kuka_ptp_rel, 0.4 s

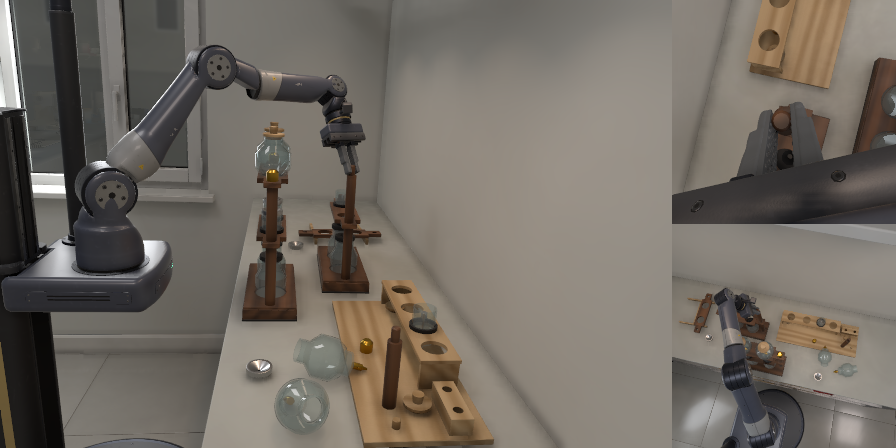R joints -28 47 46 -31 87 -90, 627 171 1163, 25 -45 -86, -88 -48 0, 15. Torso joints 573. Base. Camera 438 -1151 1399, 11 95 -28, 99 -10 5

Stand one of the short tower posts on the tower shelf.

PTP_REL {A1 -0.06, A2 -0.23, A3 -0.76, A4 0.07, A5 0.94, A6 -0.46}
GRIP(29.6)
